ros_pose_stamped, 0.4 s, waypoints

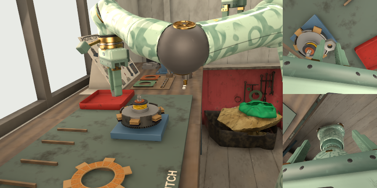R 407 -64 1023, 0 0 -100, 0 -100 0, 110. L 479 496 890, -1 0 -100, 95 -32 -1, 26. Base. Camera -60 895 1081, 70 -65 -30, -69 -72 -7
right_pose: {position: {x: 0.4066, y: -0.0639, z: 1.0229}, orientation: {x: 1.000, y: 0.000, z: 0.000, w: 0.000}}
right_gripper: {position: 0.1100}
left_pose: {position: {x: 0.4788, y: 0.4956, z: 0.8904}, orientation: {x: -0.813, y: -0.582, z: 0.001, w: 0.003}}
left_gripper: {position: 0.0261}
base: {forward: 0.0000, left: 0.0000, turn_left: 0.000}

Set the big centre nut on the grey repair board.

right_pose: {position: {x: 0.4069, y: -0.0640, z: 1.0228}, orientation: {x: 1.000, y: 0.000, z: 0.000, w: 0.000}}
left_pose: {position: {x: 0.5117, y: 0.5095, z: 0.8460}, orientation: {x: -0.727, y: -0.686, z: -0.002, w: 0.006}}
left_gripper: {position: 0.0002}
base: {forward: 0.0000, left: 0.0001, turn_left: 0.000}
